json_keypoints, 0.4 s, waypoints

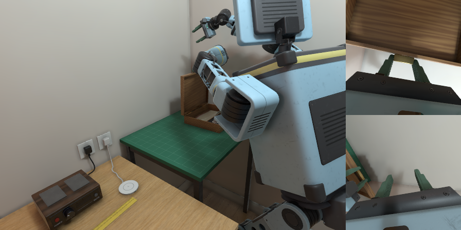R 717 -2 1405, 83 36 -43, 40 16 90, 59. L 719 -2 1195, 83 33 -44, -37 93 1, 50. Base. Camera -428 717 1411, 84 -38 -37, -44 -90 -6
{"right": {"points": [617.1, -45.2, 1457.2, 700.7, -8.6, 1369.8, 732.4, 3.7, 1440.9]}, "left": {"points": [619.3, -41.7, 1247.6, 706.5, 30.6, 1194.8, 732.1, -34.4, 1194.3]}, "base": [0.0, 0.0, 0.000]}

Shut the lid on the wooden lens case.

{"right": {"points": [616.8, -45.2, 1457.3, 700.4, -8.6, 1370.0, 732.1, 3.7, 1441.0]}, "left": {"points": [547.2, -72.9, 1255.1, 624.0, -9.5, 1181.7, 646.5, -65.1, 1181.8]}}
